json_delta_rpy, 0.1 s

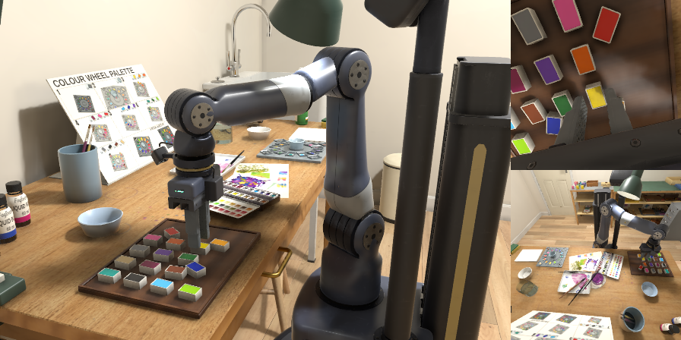R 288 332 39, -1 -1 -100, 2 -100 1, 26. Base. Camera -57 970 402, 33 -89 -32, -94 -35 -1

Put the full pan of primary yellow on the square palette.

{"arm": {"position": {"x": 0.1, "y": -0.1, "z": -4.9}}}
